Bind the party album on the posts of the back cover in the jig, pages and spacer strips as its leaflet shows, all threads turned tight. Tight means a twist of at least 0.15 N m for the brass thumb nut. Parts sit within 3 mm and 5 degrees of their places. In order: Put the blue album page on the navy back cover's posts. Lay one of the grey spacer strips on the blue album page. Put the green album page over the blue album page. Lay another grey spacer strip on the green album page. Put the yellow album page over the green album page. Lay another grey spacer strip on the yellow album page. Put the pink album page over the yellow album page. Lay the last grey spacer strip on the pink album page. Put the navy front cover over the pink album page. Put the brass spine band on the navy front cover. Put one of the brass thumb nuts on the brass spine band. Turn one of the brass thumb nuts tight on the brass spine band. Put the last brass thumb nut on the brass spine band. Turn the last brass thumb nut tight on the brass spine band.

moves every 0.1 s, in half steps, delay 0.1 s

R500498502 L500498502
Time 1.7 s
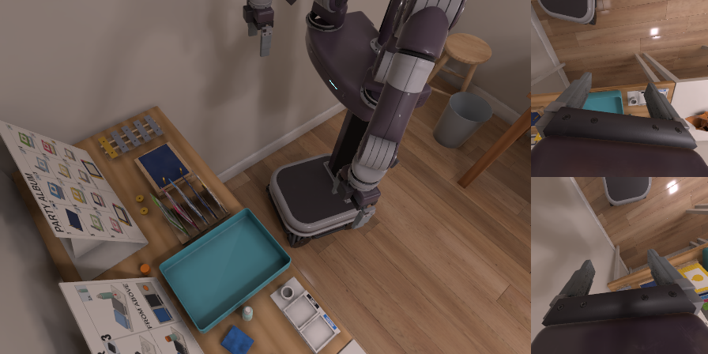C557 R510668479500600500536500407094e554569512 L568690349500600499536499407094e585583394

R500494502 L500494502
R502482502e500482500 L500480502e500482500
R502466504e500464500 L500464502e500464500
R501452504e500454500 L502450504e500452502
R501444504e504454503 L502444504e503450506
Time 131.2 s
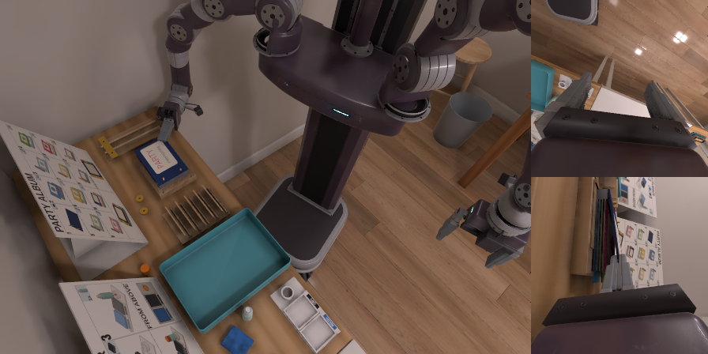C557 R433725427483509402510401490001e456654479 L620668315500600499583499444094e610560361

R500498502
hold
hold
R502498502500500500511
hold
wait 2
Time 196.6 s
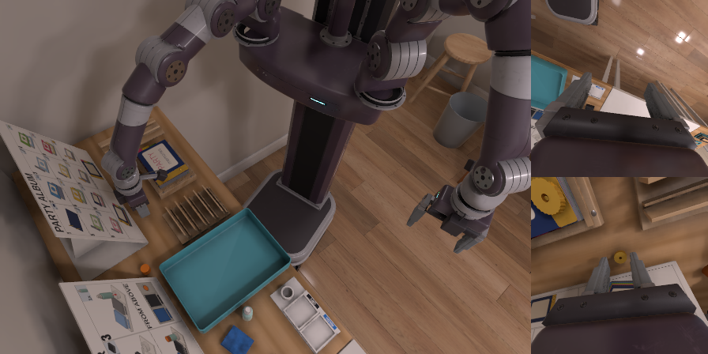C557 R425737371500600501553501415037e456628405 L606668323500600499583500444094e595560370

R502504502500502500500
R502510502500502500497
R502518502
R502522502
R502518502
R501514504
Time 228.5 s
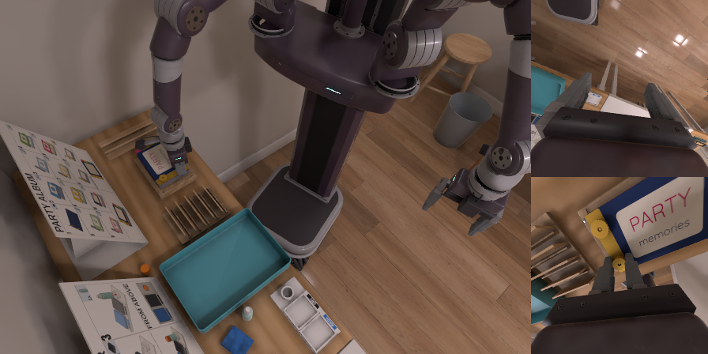C557 R451728402500600500462501592023e468606420 L617668332500600499583500444094e606560380

R500500502502568500500
R500500502502602500500
R500500502500616500500
R500500502500616500500
R500498502502614500500
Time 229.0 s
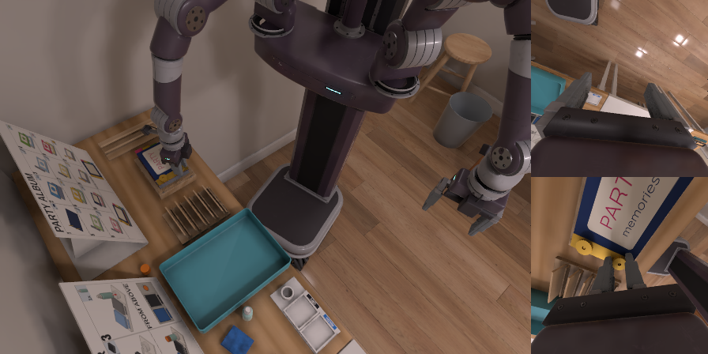C557 R451728402500600500534500594023e468606420 L617668332500600499583500444094e606560380

R500498502500614500500
R500500502500614500500
R500500502500616500500
R500498502500616500500
R500498502500616498500
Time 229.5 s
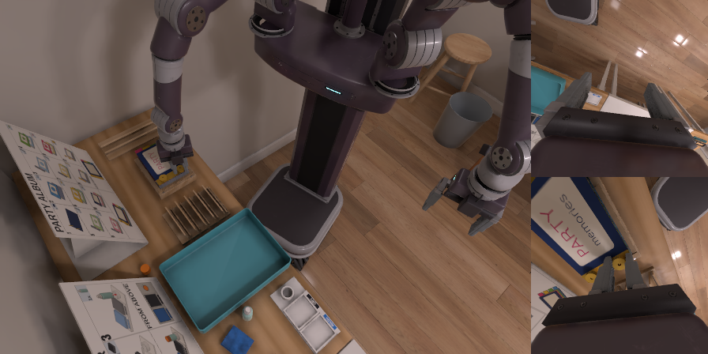C557 R451728402500600500598500519023e468606420 L617668333500600499583500444094e606560380

R500500502500616498500
R500500502500616500500
R500498502500616500500
R500498502500616500500
R500500502500616500500
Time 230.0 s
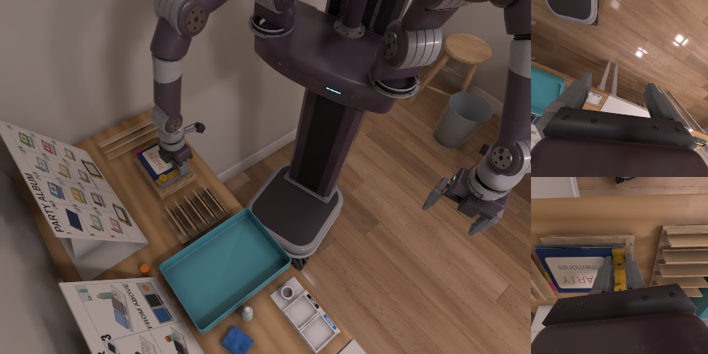C557 R451729402500600500558500419023e468606420 L617668332500600499583500444094e606560380

R500500502500616500500
R500498502500614500500
R500498502500616500500
R500500502500616500500
R500500502500616500500e495498495 Le500502500
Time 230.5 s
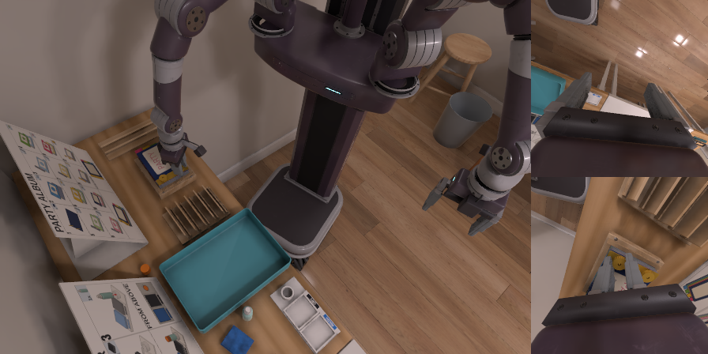C557 R451729402500600500469500405023e468606420 L617668332500600499583500444094e606560380

R500498502500616500500
R500498502500614500500
R500500502500616500500
R500500502500616500500
R500498502500616500500
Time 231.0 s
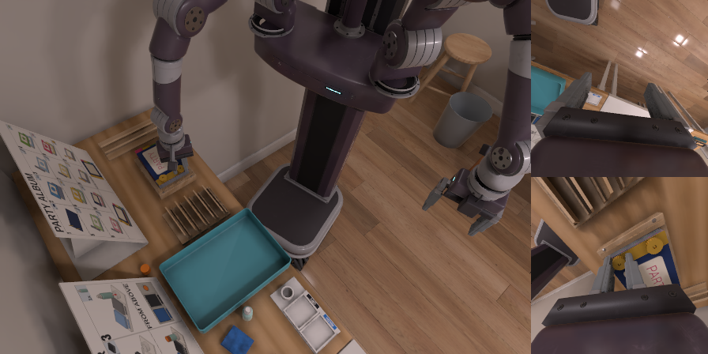C557 R451729402500600500402500479023e468606419 L617668332500600499583500444094e606560380

R500498502500592500500
R500498502500546500500
hold
hold
R500498502500500500510
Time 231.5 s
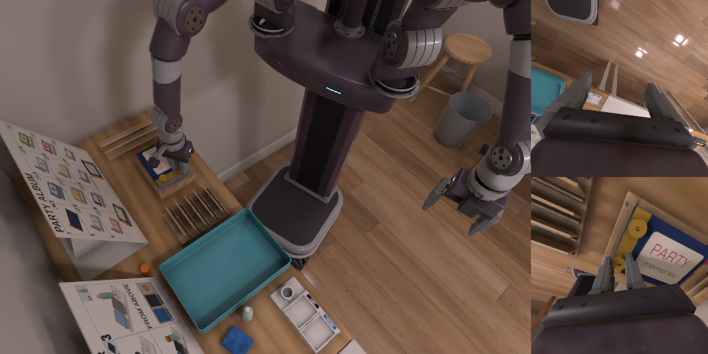C557 R451729402500600500405500530023e468606419 L617668332500600499583500444094e606560380

R500498502500500500509
hold
hold
R500500502500492500500
R500500502500454500500
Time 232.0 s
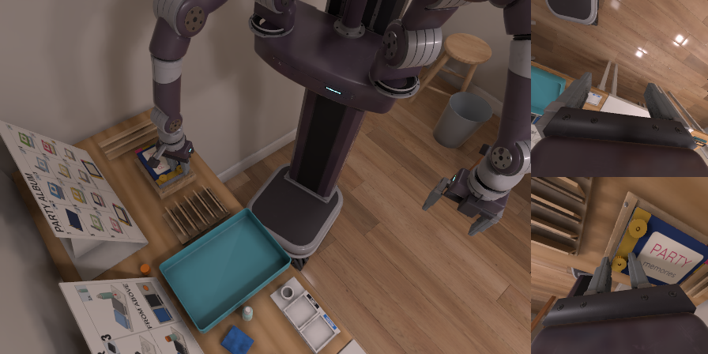C557 R451729402500600500404500530032e468606419 L617668332500600499583500444094e606560380

R500498502500412500500
R500498502498388500500
R500498502498384500500
R500498502500386500500
R502498502500384500500
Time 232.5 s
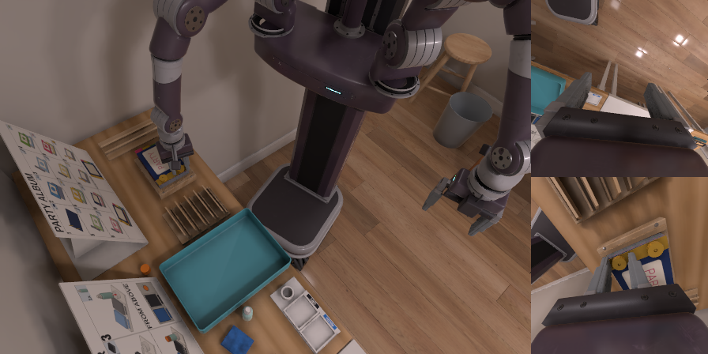C557 R451729402500600500414500449032e468606419 L617668333500600499583500444094e606560380

R502500502500384500500
R501500504500384500500
R501500504500384500500
R500498502500384500500
R500498502500386500500
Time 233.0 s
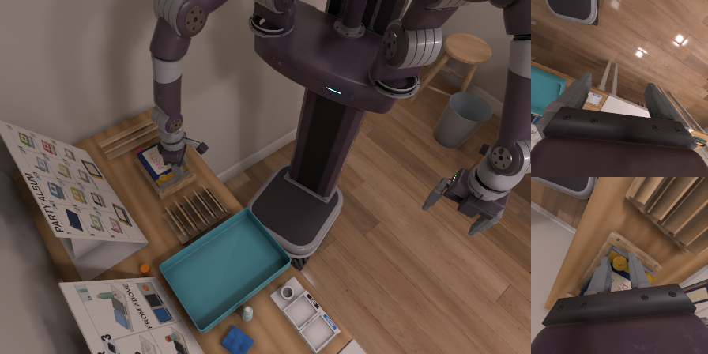C557 R451729402500600500500500400032e468606419 L617668332500600499583500444094e606560380

R500498502500384500500
R500498502500384500500
R500498500500384500500
R500498500500384500500
R500498502500384500500
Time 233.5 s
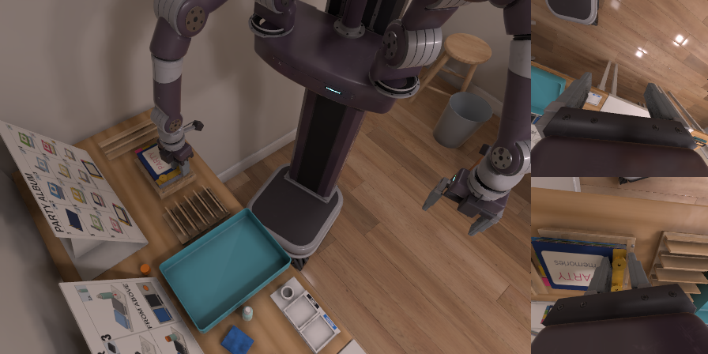C557 R451729402500600500586500450032e468606419 L617668333500600499583500444094e606560380

R500498502500384500500
R498498502500384500500
R500500502500386500500
R501500504500386500500
R501498504498384500500
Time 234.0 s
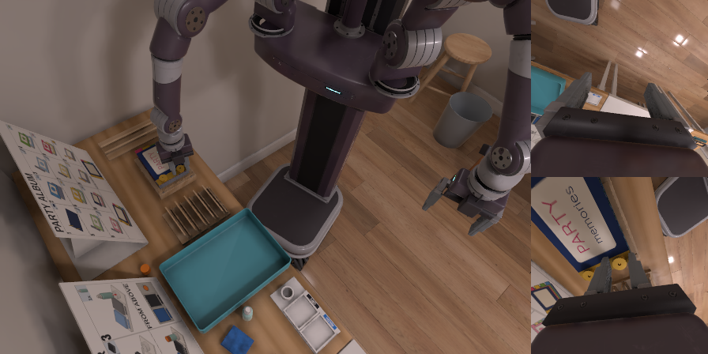C557 R451729402500600500587499549032e468606420 L617668333500600499583500444094e606560380

R500498502498384500500
R500498502500386500500
R500498502500386500500
R500498502498384500500
R500500502498392500500
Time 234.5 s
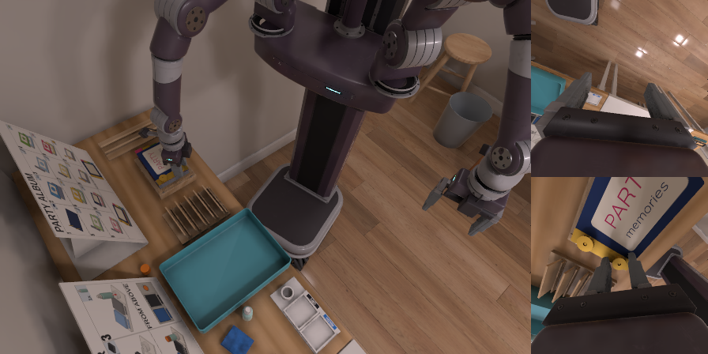C557 R451729402501600500502500600032e468606420 L617668332500600499583500444094e606560380

R500498502500430500500
R500498502500472500500
hold
R500500502500502500468
hold
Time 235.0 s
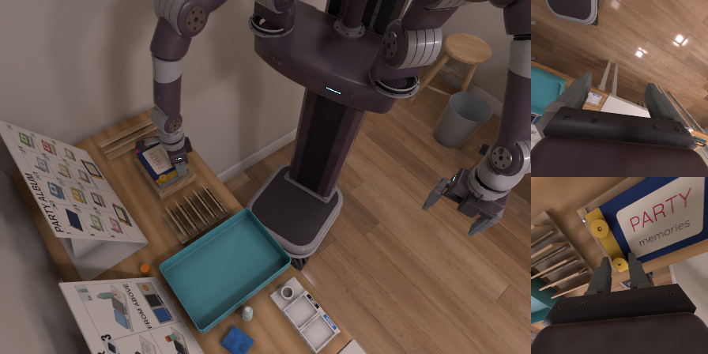C557 R451729402501600500461500592031e468606420 L617668332500600499583500444094e606560380

R500498502
hold
R500498502500508500500
R500498502500546500500
R500498502500588500500
R500498502500610500500
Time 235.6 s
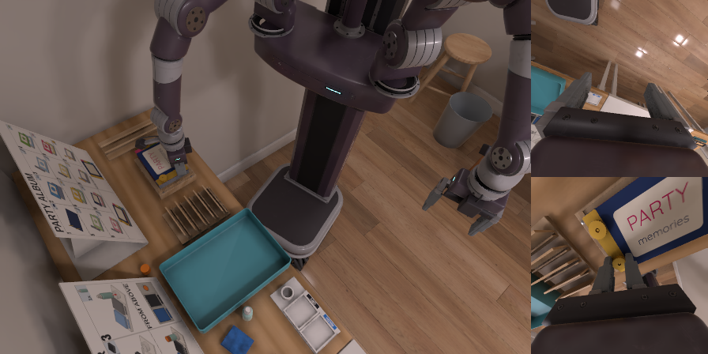C557 R451729402501600500474500596022e468607420 L617668332500600499583500444094e606560380

R500498502500614500500
R500498502500616500500
R500498502500616500500
R500498502500616500500
R500498502502614500500
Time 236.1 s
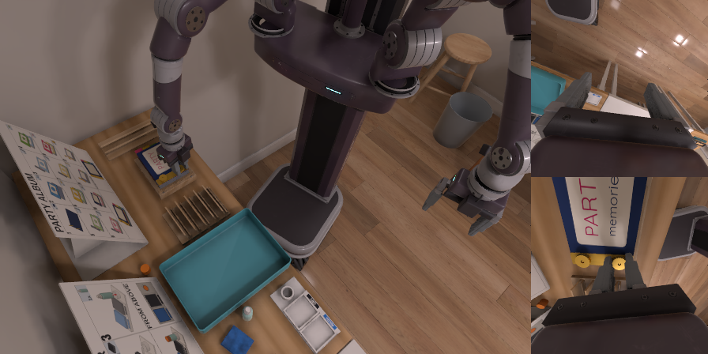C557 R451729402500600500568500573022e468606420 L617668332500600499583500444094e606560380

R500498502502616500500
R500498502500616500500
R500498502500616500500
R500498502500616500500
R500498502500616500500
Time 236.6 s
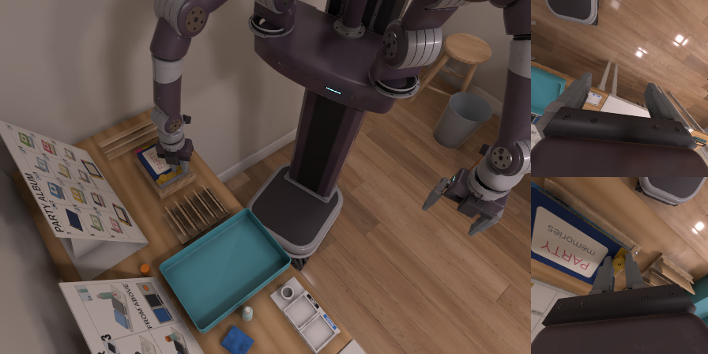C557 R451729402500600500595500468022e468606420 L617668332500600499583500444094e606560380

R502498502500616500500
R502498502500616500500
R500498502500616500500
R500498502500614500500
R500498502500616500500
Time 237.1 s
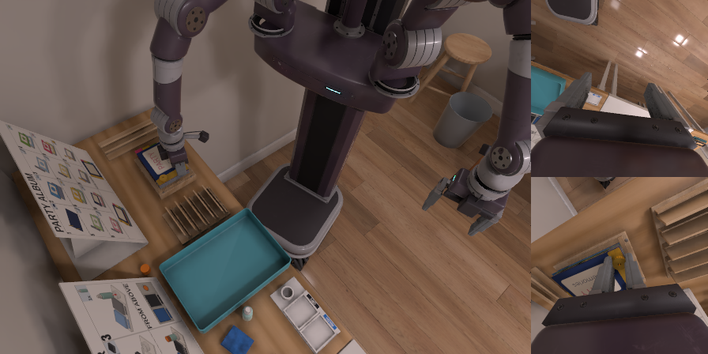C557 R451729402500600500520500402022e468607420 L617668333500600499583500444094e606560380

R500498502500616500500
R500498502500616500500
R500498502500616500500
R500498502500618500500e495498495 Le500502500
R502498502500618500500
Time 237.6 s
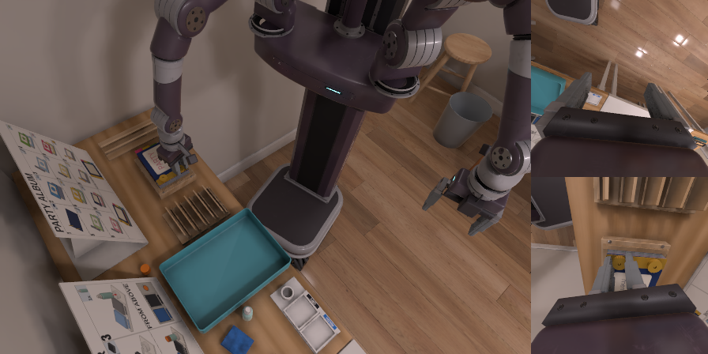C557 R451729402500600500427500432022e468606419 L617668333500600499583500444094e606560380

R502498502500618500500
R500498502500616500500
R500498502500608500500
R500498502500572500500
R500498502500530500500
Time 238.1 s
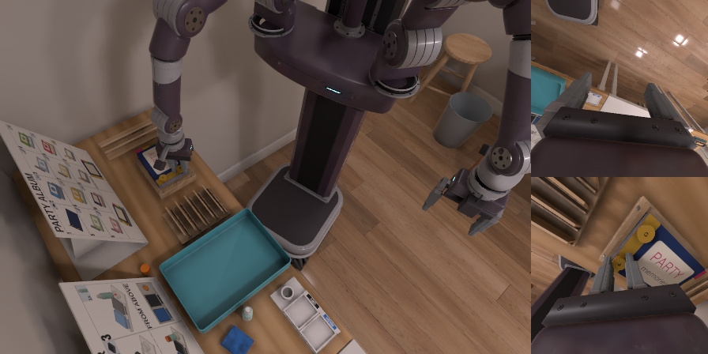C557 R451729402500600500401500517023e468606419 L617668333500600499583500444094e606560380

hold
hold
hold
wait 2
R500498502500514500500
R500498502500524500500
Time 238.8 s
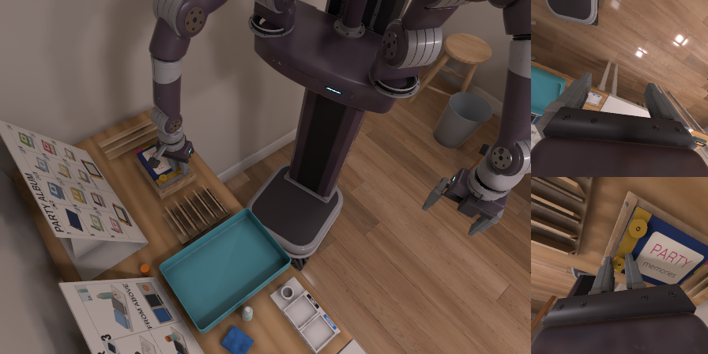C557 R451729402500600500405500531022e468606419 L617668333500600499583500444094e606560380

R500498502500520500500
hold
hold
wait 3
R500498502498502500512
hold
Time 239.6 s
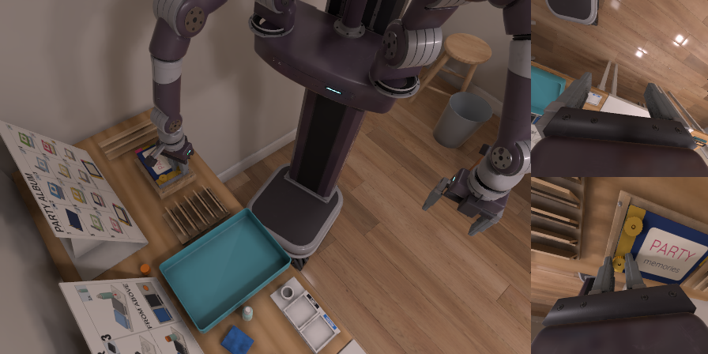C557 R451729402500600500409500540022e468606419 L617668332500600499583500444094e606560380

hold
hold
R500496502
R500488502
R502472502500498500506
R502458504500494500500
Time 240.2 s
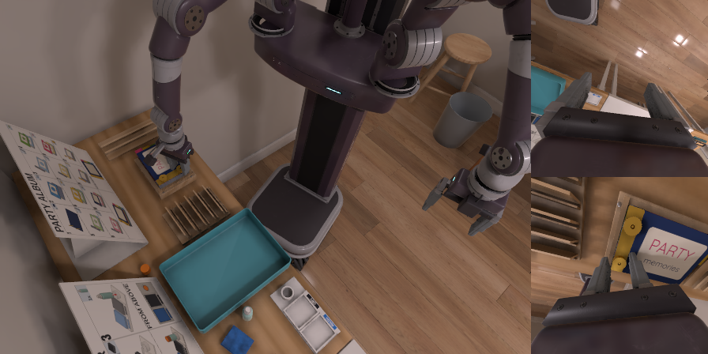C557 R451728402500600500409500541034e468605419 L617668332500600499583500444094e606560380

R502448504500488500512
R503444506500480500500
R505442505500472500510
R505442505502466500500
R507444507502462500510
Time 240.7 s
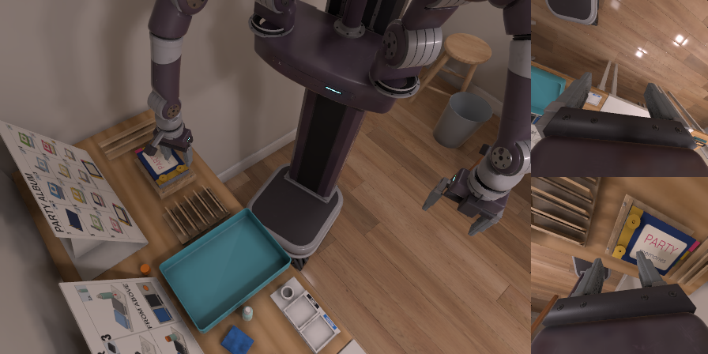C557 R452715402500600499404500528058e470593422 L617668333500600500583500444094e606560380

R507444507500460498500
R507446507500460498508
R505448507500462500500
R505456507502468500503
R505468505502478500500
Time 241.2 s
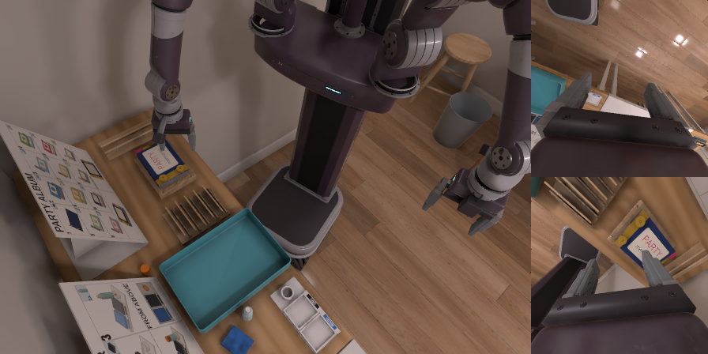C557 R453701404500600499400500494076e474581426 L617668333500600500583500444094e606560380

R502482502500486500500
R500490502
R500496502500498498500
hold
hold
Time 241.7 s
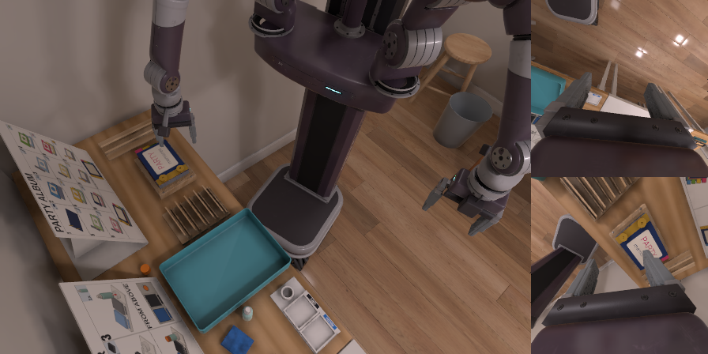C557 R454696404500600500402500482079e476577427 L617668332500600499583500444094e606560380

hold
hold
hold
hold
hold
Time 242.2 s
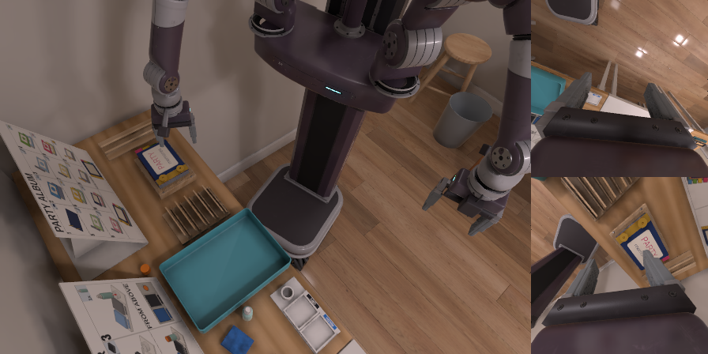C557 R454696404500600500402500482079e476577427 L617668333500600499583500444094e606560380

hold
hold
hold
hold
hold
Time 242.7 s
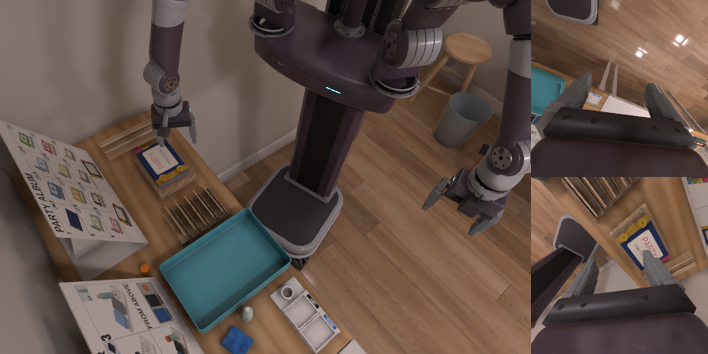C557 R454696404500600500402500482079e476577427 L617668332500600499583500444094e606560380

done
